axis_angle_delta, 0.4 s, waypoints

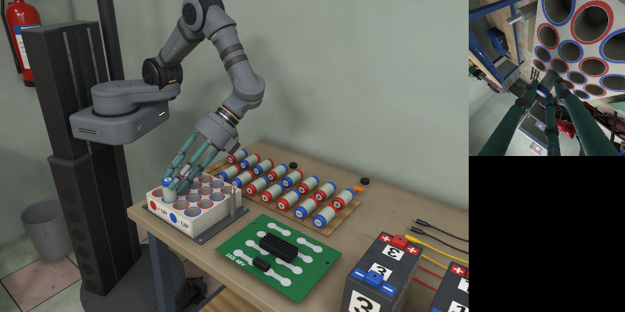R 396 -225 95, -45 -57 -68, 45 52 -73, 38. Base. Camera 816 -867 563, -33 82 -46, 93 37 0

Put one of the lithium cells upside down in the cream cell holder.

position: 0.0 0.1 -1.4; rotation: 0.80 -0.60 0.01 20.7; gripper: 2.8
base: 0.0 0.0 0.0
